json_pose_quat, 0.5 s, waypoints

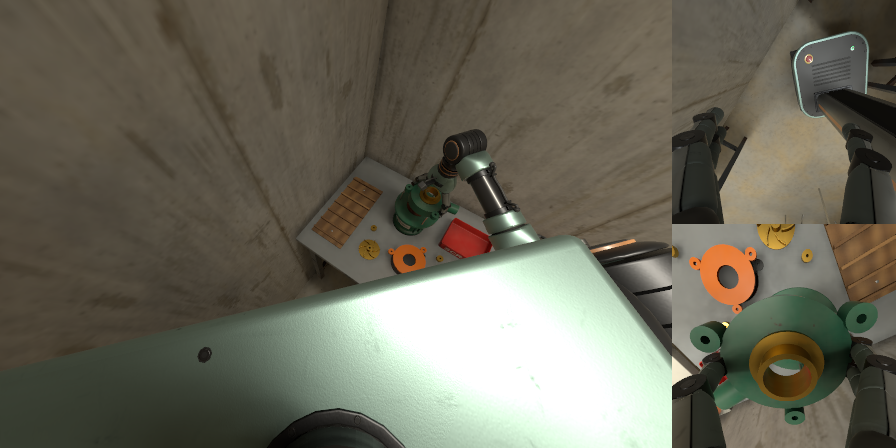R 433 -408 227, 0 0 -100, 97 25 0, 112, tips 0 -64 146, 12 66 147, -12 66 147. L 71 274 54, 0 0 -100, -27 -96 0, 126, tips 0 75 146, 12 -74 147, -12 -74 147. Base. Camera 114 -17 866, 42 -10 -90, -23 -97 0
{"right": {"position": [0.433, -0.408, 0.227], "rotation": [0.001, 0.614, 0.789, -0.001], "gripper": 0.112, "thumb": [0.000, -0.064, 0.146], "index": [0.012, 0.066, 0.147], "middle": [-0.012, 0.066, 0.147]}, "left": {"position": [0.071, 0.274, 0.054], "rotation": [0.001, -0.991, 0.136, 0.001], "gripper": 0.126, "thumb": [0.000, 0.075, 0.146], "index": [0.012, -0.074, 0.147], "middle": [-0.012, -0.074, 0.147]}, "base": [0.000, 0.000, 0.000]}

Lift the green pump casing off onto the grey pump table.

{"right": {"position": [0.300, -0.374, 0.232], "rotation": [0.000, 0.616, 0.788, -0.002], "gripper": 0.098, "thumb": [0.000, -0.013, 0.144], "index": [0.012, 0.021, 0.147], "middle": [-0.012, 0.022, 0.148]}, "left": {"position": [0.069, 0.274, 0.054], "rotation": [0.001, -0.991, 0.136, 0.000], "thumb": [0.000, 0.075, 0.145]}}
